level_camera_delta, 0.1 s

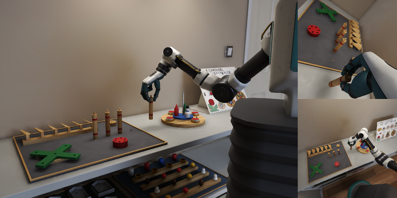R 11 234 1148, 0 100 0, -97 0 -26, 12, tips 15 32 124, 24 58 125, 6 61 125, -10 42 56, -22 41 52. Base. Camera 1205, 0 20 98, 100 0 0

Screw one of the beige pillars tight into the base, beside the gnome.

R501499499500500500488t501509498i499495498m500495498r500500500l501499501 B510471499
